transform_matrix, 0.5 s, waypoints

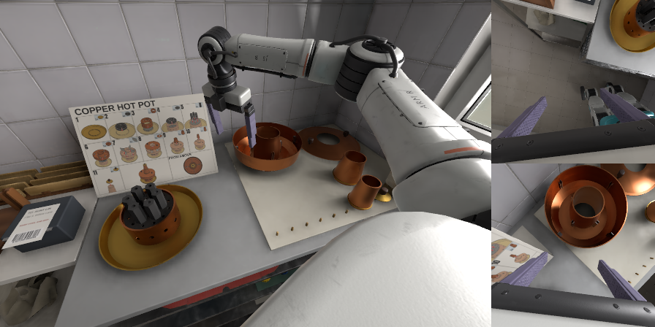R 557 -359 1049, 5 -20 -98, -97 -26 0, 121. L 331 290 1129, 0 0 -100, 0 -100 0, 128. Base. Head -40 40. Camera 136 -54 1368, 59 -49 -64, -64 -77 0
right matrix: 0.251 -0.966 0.054 0.557 -0.945 -0.257 -0.201 -0.359 0.208 0.000 -0.978 1.049; gripper: 0.121
left matrix: 1.000 0.000 0.000 0.331 0.000 -1.000 -0.001 0.290 0.000 0.001 -1.000 1.129; gripper: 0.128
base: 0.000 0.000 0.000
head: -0.690 0.697

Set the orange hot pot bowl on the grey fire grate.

right matrix: 0.306 -0.946 0.108 0.579 -0.890 -0.324 -0.322 -0.529 0.339 0.003 -0.941 1.016
